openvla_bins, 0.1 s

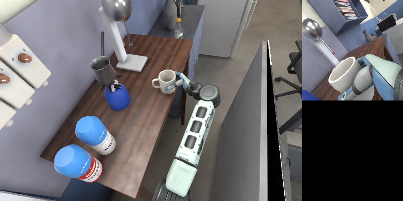R 80 -96 789, -93 7 36, 15 -82 55, 81, tips 12 -8 103, 17 85 105, 3 89 104, -10 88 102, -24 87 86. Camera 1775, -13 -57 -81

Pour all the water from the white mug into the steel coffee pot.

128 128 128 128 128 128 255 128 128 128 128 126 128 128 125 128 128 125 128 128 126 129
